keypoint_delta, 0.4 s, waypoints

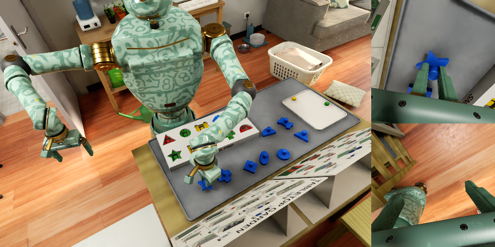R -495 668 488, 0 100 0, -98 0 -18, 110. L 7 736 391, 1 100 -1, -61 1 79, 17. Base. Camera 789, -7 73 68, 100 9 0

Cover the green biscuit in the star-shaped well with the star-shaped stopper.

R500500500 L425477584505499486489500517 B500500500
